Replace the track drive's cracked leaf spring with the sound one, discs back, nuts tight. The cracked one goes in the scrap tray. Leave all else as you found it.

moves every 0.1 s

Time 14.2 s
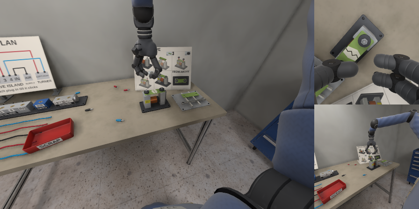C540 R486562379500600500416500555020t500477657i515519659m485519659e588455340 E486540

R497515496500505500500e500507508
R499509497t500499501
hold
hold
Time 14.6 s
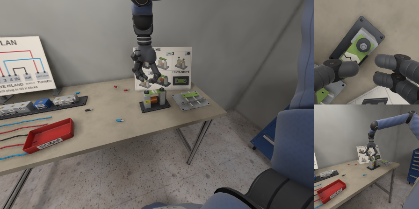C540 R486566378500600500419500559021t500477659i515521660m485521660e588456341 E486540

hold
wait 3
R499498498
hold
R498498498
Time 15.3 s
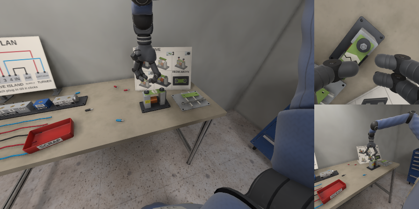C540 R486566378500600500419500558022t500477659i515521660m485521660e588456341 E486540

hold
hold
hold
R500512493500506500500t500502500i500499500m500499500
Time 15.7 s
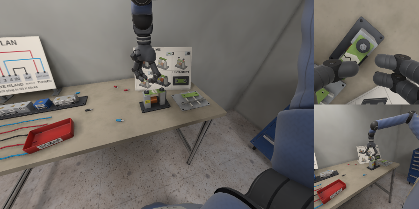C540 R486566378500600500419500559022t500477659i515521660m485521660e588456342 E486540

R500525487499510500500t500504499i500498499m500498499
R500530489499509500500t500501500i500499500m500499500e503517515
R499525495500505500500t500502499i500498499m500498499e501513511
R499514497t500501501i500499501m500499501e501508507
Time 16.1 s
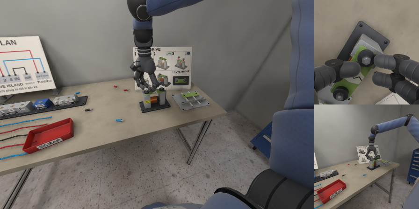C540 R486578374501600499426501568017t500480658i515519659m485519659e588461346 E486540

Rt500501500i500499500m500499500
Rt500503498i500498499m500498499
R500499499t500500499i500499500m500499500
Rt500502500i500498500m500498500
